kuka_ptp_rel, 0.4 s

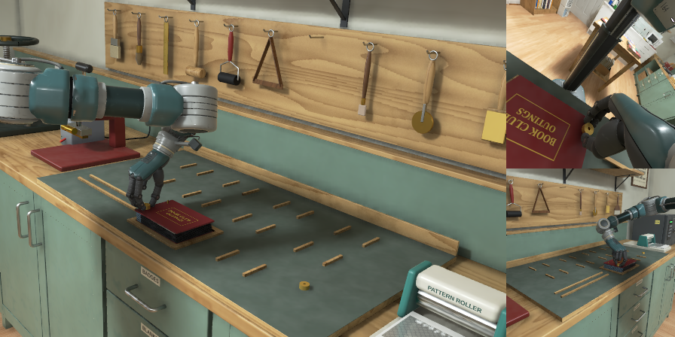R joints 82 54 -103 86 119 -89 -122, 440 -244 68, -1 0 -100, -85 52 1, 16, tips 15 33 123, 24 64 125, 6 64 124, -10 40 64, -21 39 57. Torso joints 710. Base. Camera -762 -842 612, 92 24 -31, 28 -96 6

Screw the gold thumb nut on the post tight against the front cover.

PTP_REL {A1 -2.52, A2 12.40, A3 1.76, A4 9.18, A5 3.82, A6 23.16, A7 28.64}
GRIP(0.0)
SET_thumb({thumb_x 0.0, thumb_y 2.1, thumb_z -0.7})
SET_index({index_x -0.2, index_y -1.6, index_z -0.2})
SET_middle({middle_x 0.0, middle_y -1.2, middle_z -0.2})
SET_ring({ring_x 0.1, ring_y -0.1, ring_z -2.8})
SET_little({little_x -0.4, little_y 0.6, little_z -2.6})
SET_torso({t1 1.6})
